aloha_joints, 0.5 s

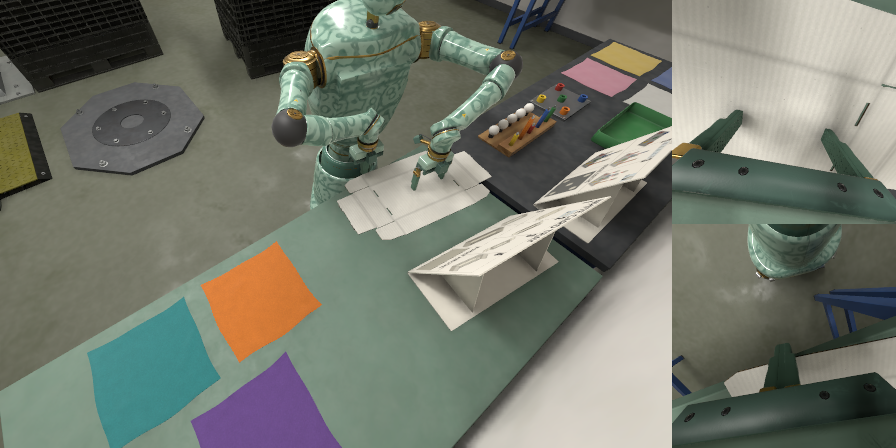R joints 112 32 -116 136 103 -83 128, 341 -119 7, -1 0 -100, 0 100 0, 0. L joints 111 19 -111 100 117 -83 103, 491 56 15, 1 0 -100, -1 100 0, 110. Torso joints 214. Base. Camera 1005 -571 818, -51 26 -82, 45 89 0
[1.942, 0.329, -1.945, 1.740, 2.048, -1.449, 1.805, 1.00, 1.955, 0.566, -2.022, 2.380, 1.802, -1.450, 2.235, 0.00, 0.214, 0.000, 0.000, 0.000]

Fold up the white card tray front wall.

[1.932, 0.321, -1.952, 1.733, 2.042, -1.447, 1.806, 1.00, 1.983, 0.571, -2.009, 2.382, 1.839, -1.455, 2.223, 0.00, 0.213, 0.000, 0.000, 0.000]
